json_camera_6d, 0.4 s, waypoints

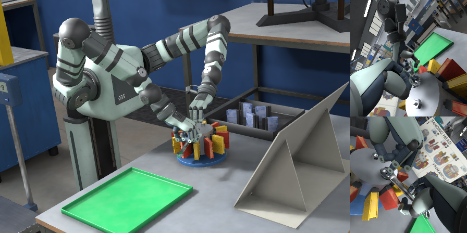R 43 86 1647, 15 88 45, 92 5 -40, 10, tips 14 23 90, 14 56 91, 6 36 63, -8 34 55. L 66 37 1692, -5 100 5, 41 -2 91, 0, tips 18 -36 68, 15 -38 104, 5 -37 63, -8 -33 56. Base. Camera 784, -9 -92 -37
{"right": {"position": [0.043, 0.086, 1.647], "rotation": [0.374, -0.468, 0.801, 0.916, 0.051, -0.399], "gripper": 0.010, "thumb": [0.014, 0.023, 0.090], "index": [0.014, 0.056, 0.091], "middle": [0.006, 0.036, 0.063], "ring": [-0.008, 0.034, 0.055]}, "left": {"position": [0.066, 0.037, 1.692], "rotation": [-0.912, -0.066, 0.404, 0.407, -0.022, 0.913], "gripper": 0.000, "thumb": [0.018, -0.036, 0.068], "index": [0.015, -0.038, 0.104], "middle": [0.005, -0.037, 0.063], "ring": [-0.008, -0.033, 0.056]}, "base": [0.000, 0.000, 0.000]}

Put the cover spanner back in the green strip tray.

{"right": {"position": [0.043, 0.086, 1.647], "rotation": [0.374, -0.468, 0.801, 0.916, 0.051, -0.398], "gripper": 0.005, "thumb": [0.014, 0.028, 0.090], "index": [0.015, 0.054, 0.092], "middle": [0.006, 0.036, 0.063], "ring": [-0.008, 0.034, 0.056]}, "left": {"position": [0.067, 0.039, 1.693], "rotation": [-0.912, -0.068, 0.404, 0.406, -0.027, 0.913], "gripper": 0.000, "thumb": [0.018, -0.037, 0.068], "index": [0.014, -0.043, 0.105], "middle": [0.005, -0.036, 0.063], "ring": [-0.008, -0.033, 0.056]}, "base": [0.000, 0.000, 0.000]}
